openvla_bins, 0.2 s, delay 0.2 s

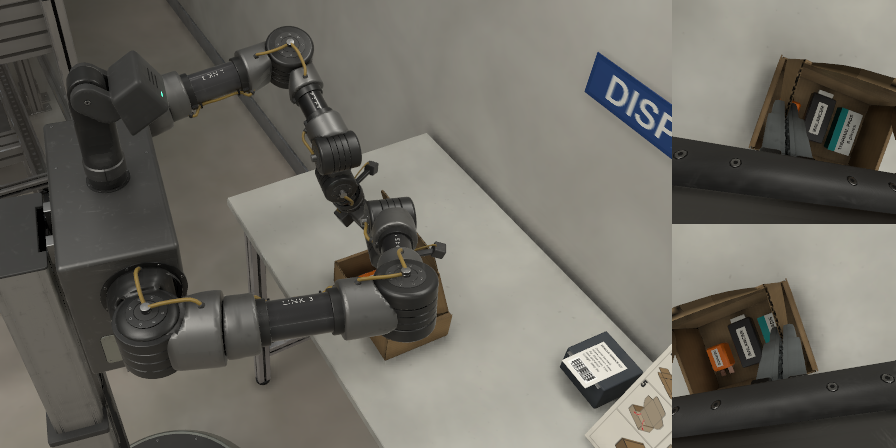R 173 144 1557, 38 51 77, 33 71 -62, 2. L 77 7 1690, 37 47 80, 57 56 -60, 2. Base. Camera 2260, 4 -70 -71

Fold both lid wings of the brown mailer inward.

119 142 135 139 140 114 0 119 141 136 138 143 118 0 128 128 128
